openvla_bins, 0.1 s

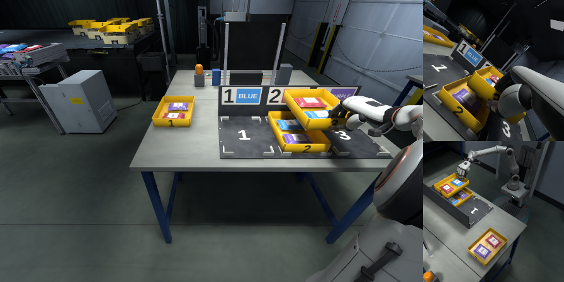R 487 -58 725, -5 42 91, -21 -89 40, 0, tips 22 60 175, 29 81 177, 6 76 178, -18 74 172, -40 77 155. Base. Head 0 38. Camera 568, 0 -79 -62

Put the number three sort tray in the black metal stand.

147 130 130 128 128 128 0 128 128 128 128 128 128 128 128 128 128 128 128 128 128 128 128 128 128 128 128
